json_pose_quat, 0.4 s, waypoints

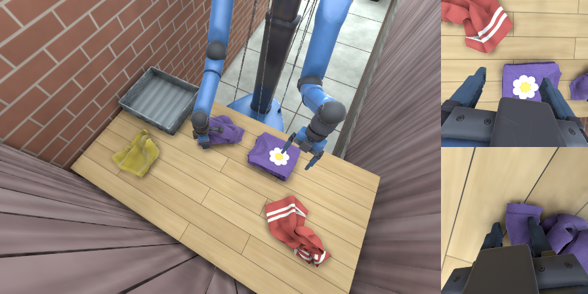R 614 -57 22, 0 -1 -100, -77 -64 0, 46. L 576 359 238, 37 -7 -93, -17 -99 0, 94. Base. Camera 958 272 977, -34 -23 -91, -50 86 -3
{"right": {"position": [0.614, -0.057, 0.022], "rotation": [0.002, 0.905, -0.425, 0.002], "gripper": 0.046}, "left": {"position": [0.576, 0.359, 0.238], "rotation": [0.017, 0.978, -0.084, 0.191], "gripper": 0.094}, "base": [0.000, 0.000, 0.000]}

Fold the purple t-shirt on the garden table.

{"right": {"position": [0.615, -0.056, 0.015], "rotation": [0.001, 0.905, -0.425, 0.003]}}
